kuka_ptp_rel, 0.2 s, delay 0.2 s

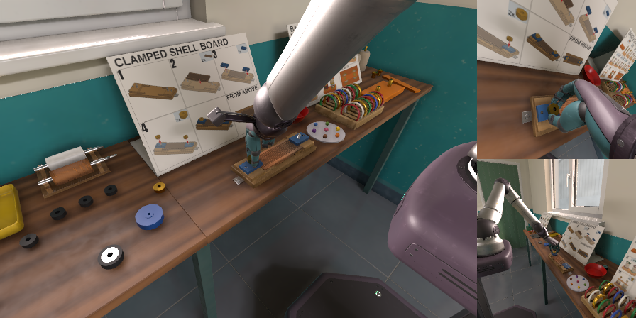R joints -65 49 -43 119 -29 9 102, 467 115 55, 1 0 -100, 81 -59 0, 18, tips 14 29 124, 23 64 125, 6 62 124, -10 43 56, -22 42 50. Torso joints 640. Base. Camera 126 452 446, 59 -50 -64, -63 -77 2

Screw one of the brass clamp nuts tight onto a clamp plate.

PTP_REL {A1 4.62, A2 3.77, A3 0.54, A4 -9.86, A5 11.24, A6 17.01, A7 9.63}
GRIP(3.0)
SET_thumb({thumb_x 0.6, thumb_y 1.8, thumb_z -1.0})
